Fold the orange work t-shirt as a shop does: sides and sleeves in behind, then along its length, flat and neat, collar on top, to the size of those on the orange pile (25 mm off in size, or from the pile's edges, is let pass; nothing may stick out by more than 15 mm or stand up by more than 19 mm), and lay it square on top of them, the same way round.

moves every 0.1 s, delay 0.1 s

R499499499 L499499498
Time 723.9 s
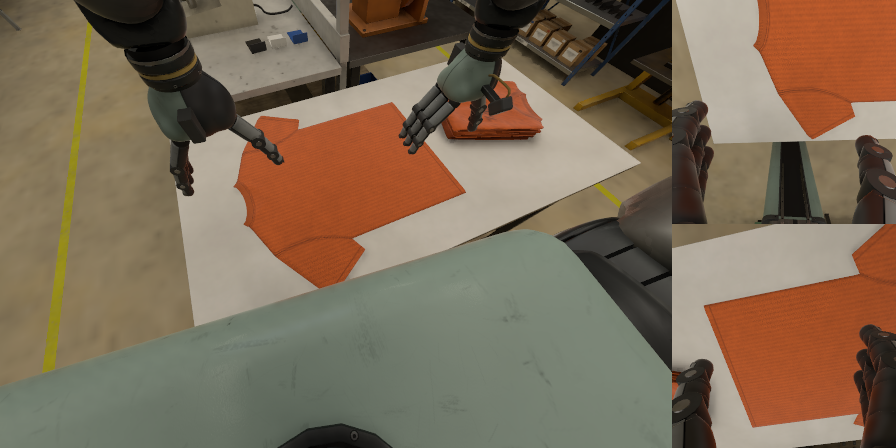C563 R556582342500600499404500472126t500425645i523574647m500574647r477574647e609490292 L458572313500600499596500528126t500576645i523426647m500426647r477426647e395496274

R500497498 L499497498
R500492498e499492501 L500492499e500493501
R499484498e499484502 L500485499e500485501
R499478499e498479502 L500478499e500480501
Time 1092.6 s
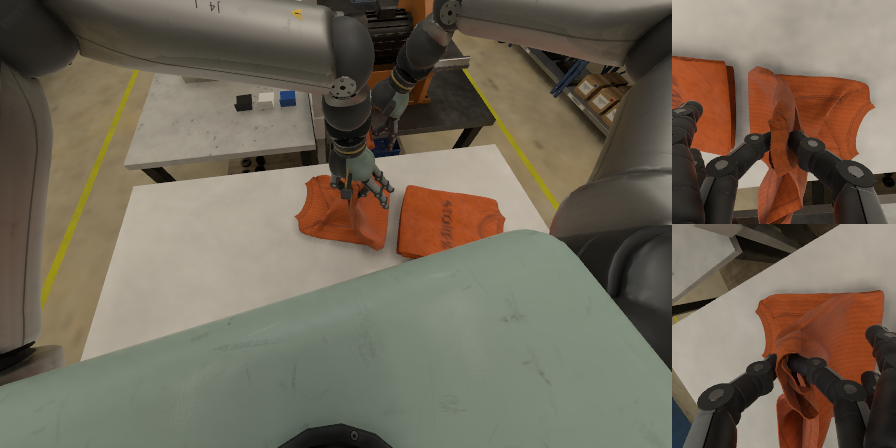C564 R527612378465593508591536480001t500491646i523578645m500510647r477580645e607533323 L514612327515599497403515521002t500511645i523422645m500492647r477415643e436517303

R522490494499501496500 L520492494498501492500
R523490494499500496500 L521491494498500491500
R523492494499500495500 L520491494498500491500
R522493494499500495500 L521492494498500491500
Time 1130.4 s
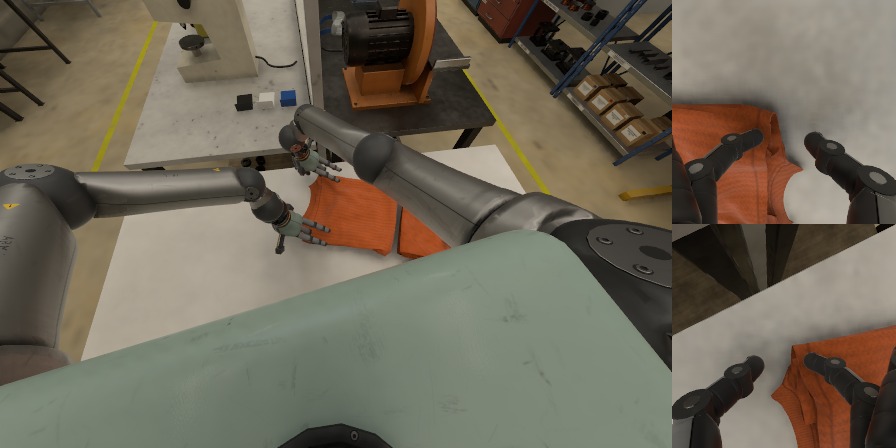C564 R481675391519595523596487475035t500473645i523599632m500526647r477602629e524584325 L469675327517598511404514523036t500528645i523399630m500474646r477398629e399567293

R507497494504500499500 L509498496
R509498494504500499500 L511499496
R511499494504500499500 L511499496
R509500495503500500500 L509500497
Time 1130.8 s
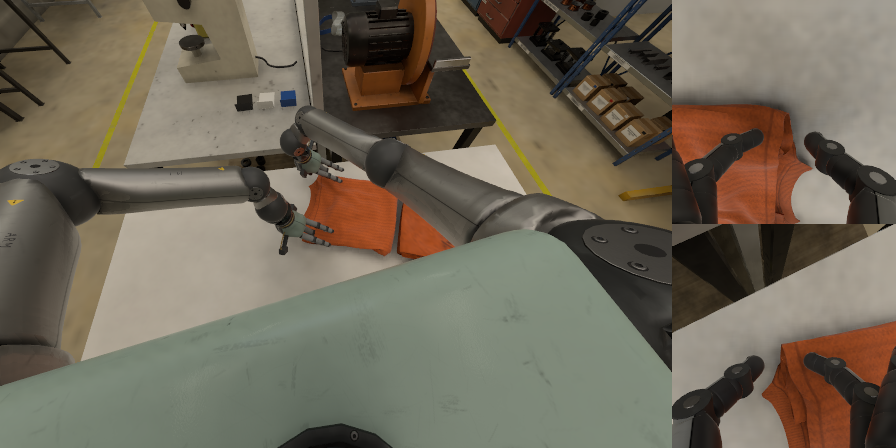C564 R484674390520594528596487475035t500473645i523599632m500526647r477602629e530588326 L472675326516598511404514523036t500528645i523399630m500474646r477398629e401566294

R506501496502500500500 L506502498
R504503497 L503505498
R502506498 L502507498
R501508499 L502508498
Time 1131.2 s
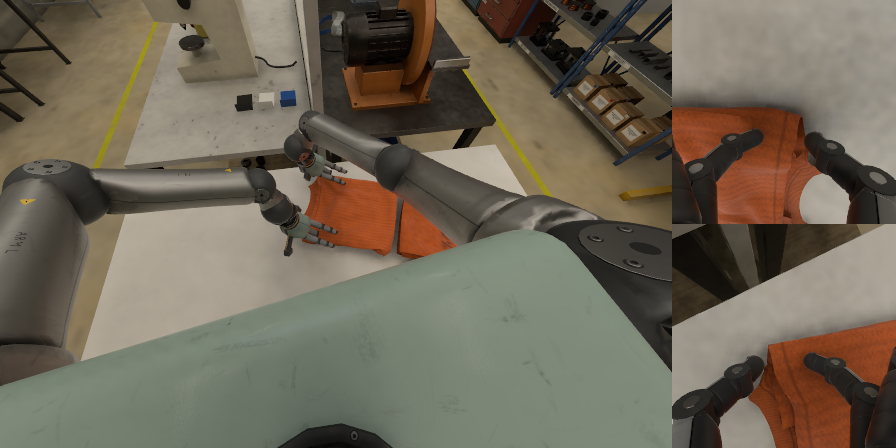C564 R486675389521593532596487474035t500473645i523599632m500526647r477602629e535591326 L474676325516598511404513523036t500528645i523399630m500474646r477398629e402568295

R501508499 L501507499
R500505499 L500504500
R498501499 L498501500
R497499500 L497500499
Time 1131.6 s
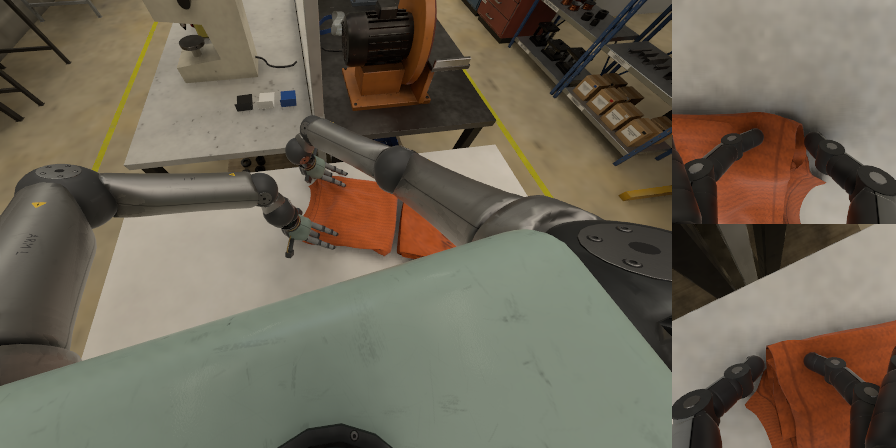C564 R487678389521593531596487474035t500473645i523599632m500526647r477602629e534592325 L475679325516598511404514523036t500528645i523399630m500474646r477398629e403570295

R496499500 L496499500
R496499501 L495499500
R496498501 L495499500
R497498501 L495499500
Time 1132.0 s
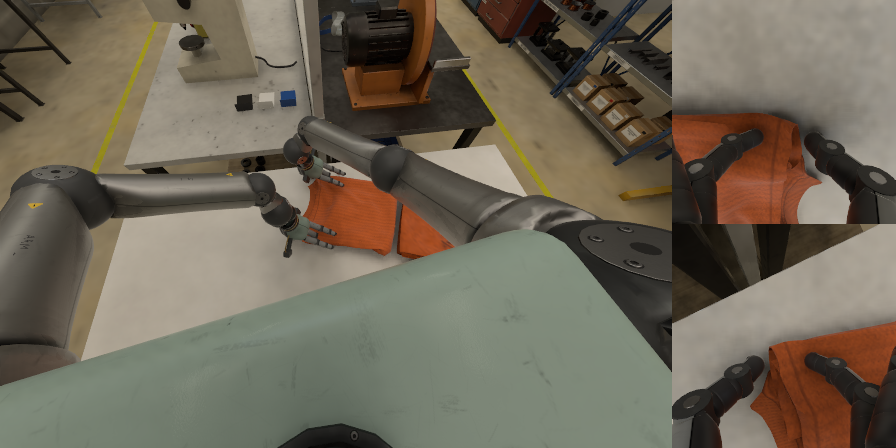C563 R485679390521593532596487474036t500473645i523599632m500526647r477602629e532591325 L473679326516598511404514523036t500528645i523399630m500474646r477398629e402570294

R496499500 L496499500
R497499500 L497499500
R498499500 L497499500
hold
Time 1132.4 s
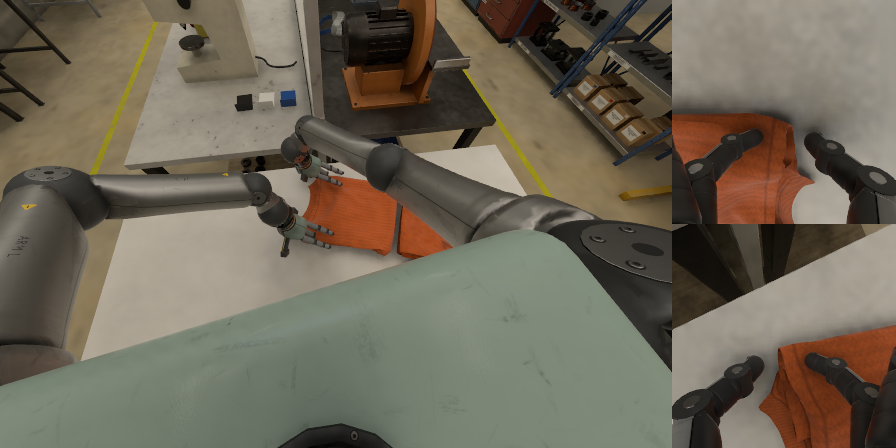C564 R483678391521593532596487474036t500473645i523599632m500526647r477602629e529590325 L471679326517598511404514523036t500528645i523399630m500474647r477398629e401569294

R500499499
hold
hold
hold
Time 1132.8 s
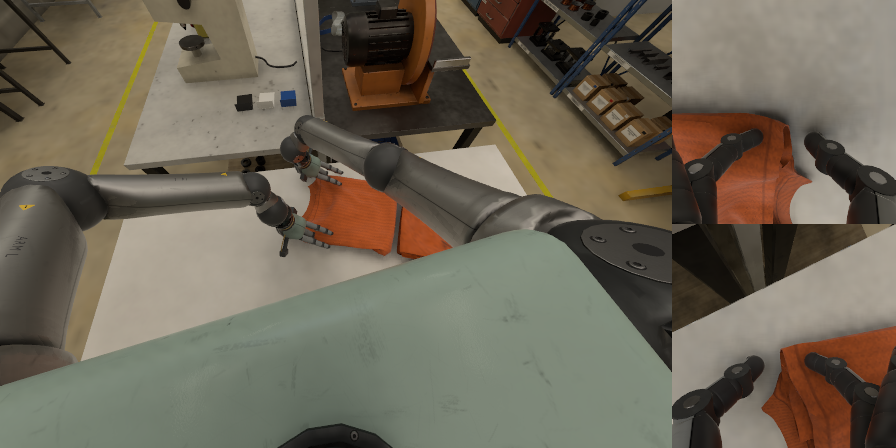C564 R483678391521593532596487474036t500473645i523599632m500526647r477602629e529589325 L471679326516598511404514523036t500528645i523399630m500474647r477398629e400569293

hold
hold
R500499499m500499499
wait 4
R503496499 L502497499
R504494499m500499501 L504496498
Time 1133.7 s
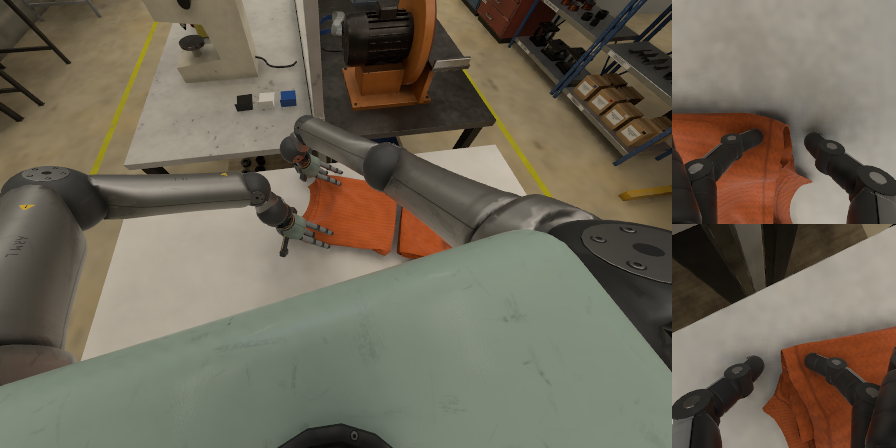C564 R482678391521593532596487474035t500473645i523599632m500526646r477602629e529589325 L471679326516598511404514523036t500528645i523399630m500474647r477398629e401569293

R504498498m500500501 L504498499
R503503498 L503502499
R502505498 L502504499
R501504498 L501504499
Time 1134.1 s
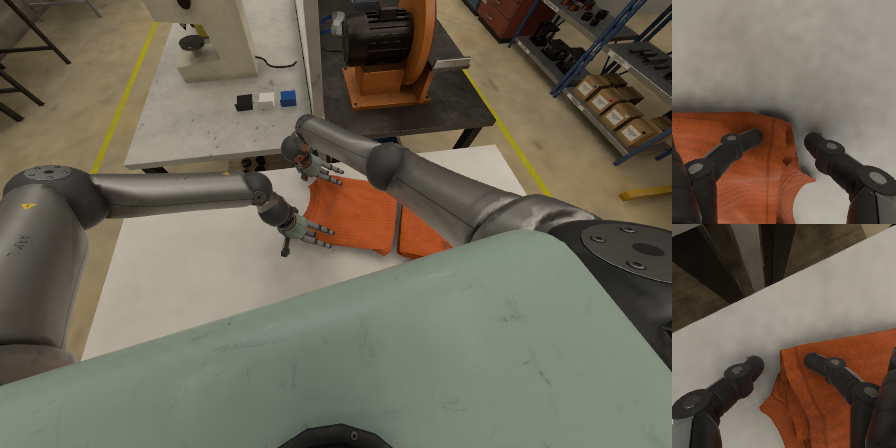C564 R483678391521593532596487474035t500473645i523599632m500526647r477602629e530589325 L472678326516598511404514523036t500528645i523399630m500474647r477398629e401569294

L500503499
R502501498
R502501499t500499500 Lt500501501
hold
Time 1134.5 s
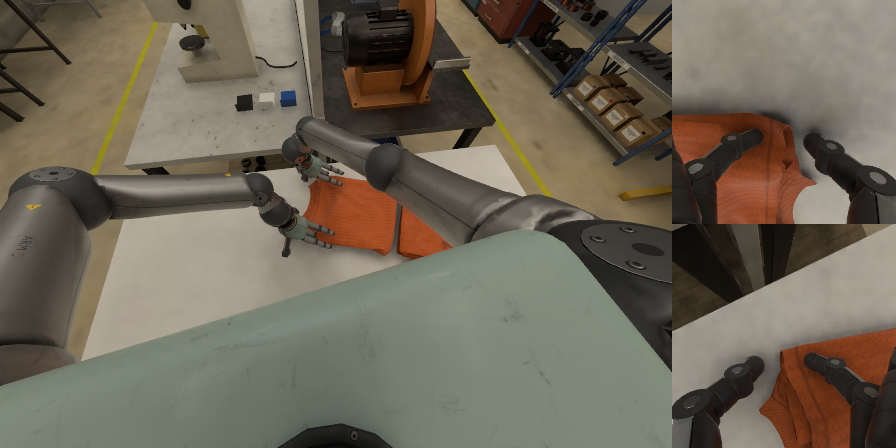C563 R483679391521593532596488474035t500473645i523599632m500526647r477602629e529590325 L472679326516598511404513523036t500527644i523399630m500474647r477398629e402570294

Rt500501500i500504497m500498500 Lt500500501m500502500
R503501498500501499500t500504501m500494500 L502502498499500499500t500497501m500505500
R504500498500501498500 L503501498499500498500t500496501
R504500498500501497500t500505500m500494500 L504502498499501497500m500505500
R505501498499501497500t500506500m500494500 L503502498499501497500t500495500m500505500
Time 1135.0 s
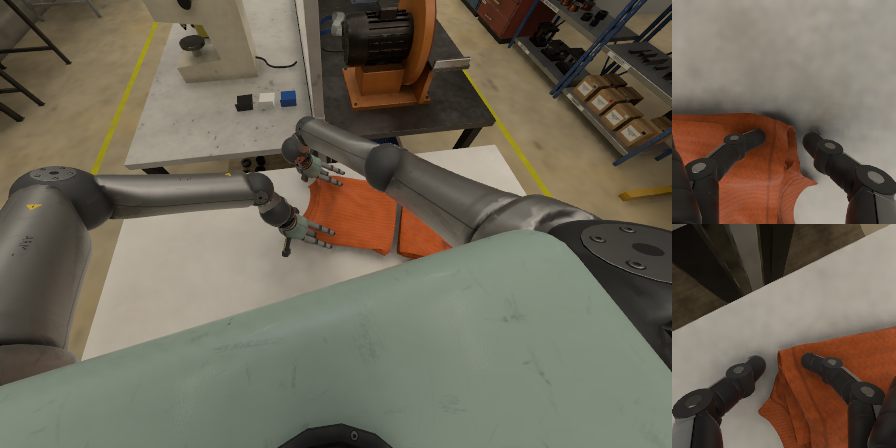C563 R484679391522592532595487473029t500475645i523602630m500522647r477602629e529589325 L473679326517598511404514523031t500526645i523399630m500477647r477398629e402570294

R505501498499501497500t500506500m500494500 L504502497499500496500t500495500m500505500
R505501497499501497500t500505500m500494500 L504502497499500496500t500495500m500505500
R505501497499501496500t500505500m500494499 L504502498499501496500t500495500m500505500
R505500497499501496500t500505500m500494499 L504502498499501496500t500496500m500505500
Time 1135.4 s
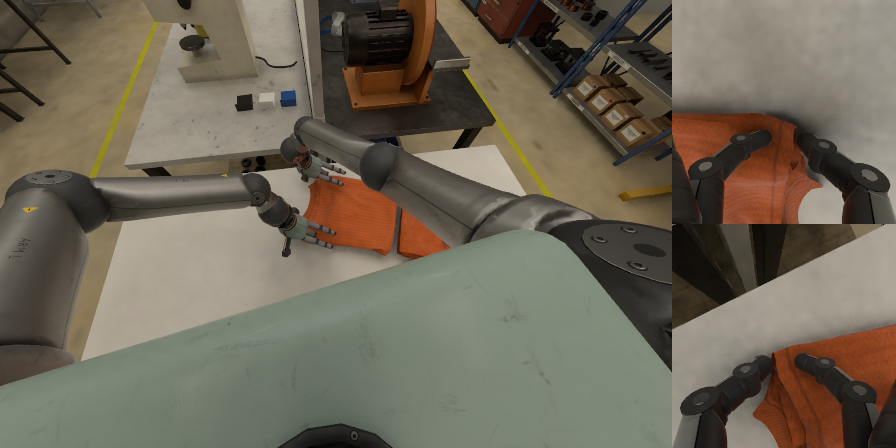C563 R485679391526592531594483472018t500481645i523603629m500516647r477602629e526588325 L474679326521597509405518524020t500520645i523399630m500482647r477398629e400571293

R505500498499501496500t500504500m500494499 L503501498499500496500t500496501m500505500
R505500498499501497500t500504500m500495500 L503501498499500496500t500497501m500505500
R504500497499502497500t500504500m500495500 L503501498499501496500t500496501m500505500
R504499497500502497500t500504500m500495500 L503501498499501497500t500496500m500505500
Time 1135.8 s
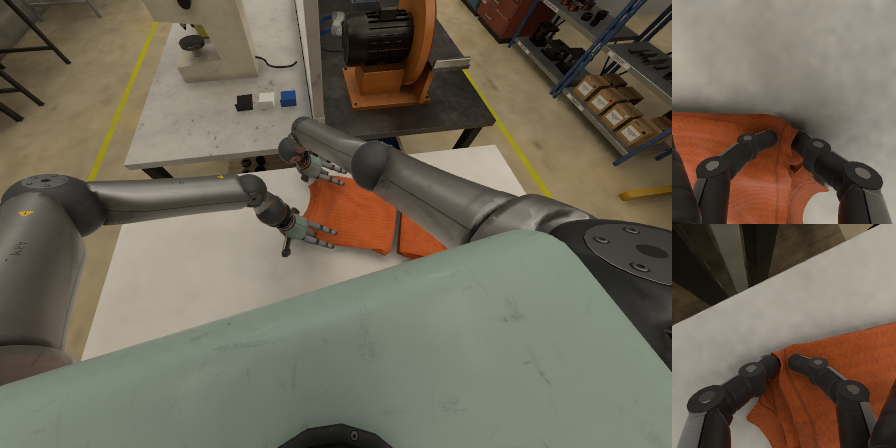C563 R487679391531591529593477471007t500486645i523603629m500511647r477602629e522586323 L475679326526596508406524524010t500515645i523399630m500487647r477398629e399572292

R503499497500501498500t500504501m500495500 L503501498500500498500t500496500m500505500
R504499498500500499500t500504501m500494500 Lt500495500m500506500
R503499498t500505500m500494499 Lm500506499
Rt500506499m500493499 L501500499t500495500m500507499
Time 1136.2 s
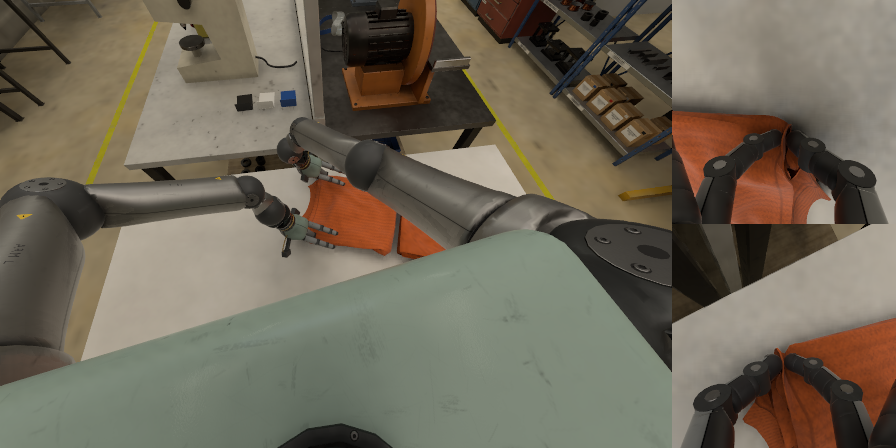C563 R487679390534590528592475470001t500489646i523603629m500508648r477602629e519585323 L476679325529595508407527525002t500511645i523399630m500492647r477398629e398572291

Rt500505498m500492497 Lt500497500m500503499
Rt500510496i500497503m500484493r500499502 Lt500494497i500499499m500511495r500501501
Rt500515493i500494505m500477488r500496503 Lt500489495i500502502m500519491r500506505
Rt500516492i500494505m500476487r500494505 Lt500485493i500506505m500524488
Ri500494505r500494505 Li500508506m500524488r500506505
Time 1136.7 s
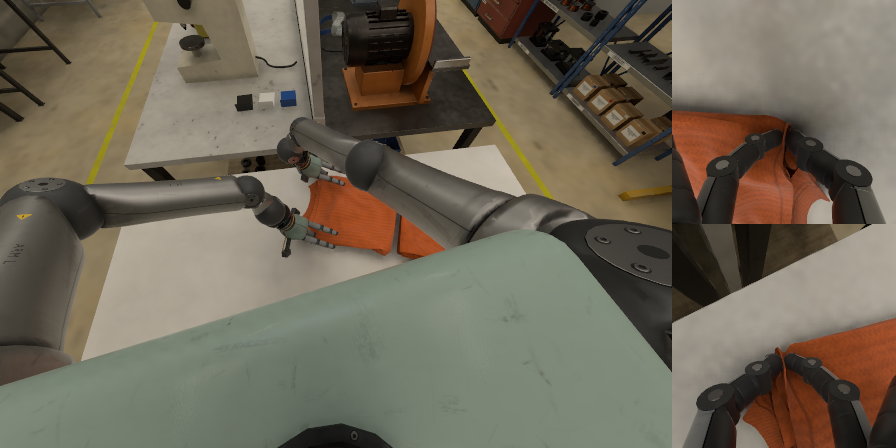C563 R487679390534590528592474470000t500490646i523600631m500507648r477601630e519585323 L476679325530595508407527525000t500510645i523400631m500492648r477399630e398572291

Ri500494505r500494505 Li500508506r500506505
Ri500494505r500493505 Li500507505r500507505
Ri500494504r500493505 Li500507504r500507505
Rr500493504 Li500506504r500507504
